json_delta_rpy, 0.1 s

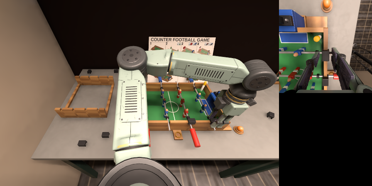R 507 -334 96, 0 0 -100, -100 0 0, 36. Base. Head 0 46. Camera 236 0 548, 69 0 -72, 0 -100 0

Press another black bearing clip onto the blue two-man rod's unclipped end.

{}
